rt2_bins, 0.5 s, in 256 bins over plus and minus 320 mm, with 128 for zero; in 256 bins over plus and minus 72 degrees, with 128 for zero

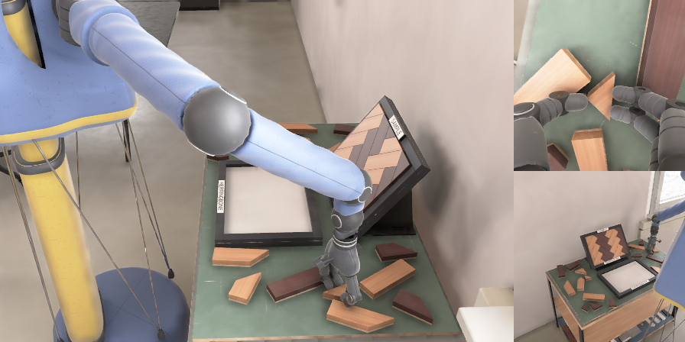R 567 -712 35, 1 0 -100, -7 100 0, 31, tips 0 -27 159, 15 26 160, -15 26 160. Base. Camera 19 -1576 1094, 28 78 -55, 94 -34 0

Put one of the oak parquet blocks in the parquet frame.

0 128 128 128 128 128 128 230 128 128 127 128 129 127 128 129 127 128 128 128
